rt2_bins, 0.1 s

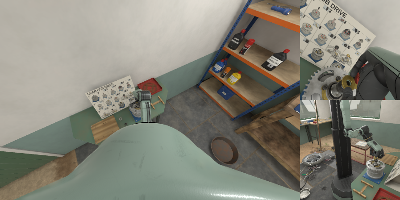R 580 76 210, 1 0 -100, 92 39 1, 17, tips 22 30 129, 23 80 131, 8 54 76, -13 51 68. Base. Head -3 58. Camera 99 -4 992, 53 -3 -85, -5 -100 0

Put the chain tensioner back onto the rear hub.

0 128 128 127 128 128 128 250 128 128 128 128 128 128 128 128 128 128 128 128 128 128 128 128 128
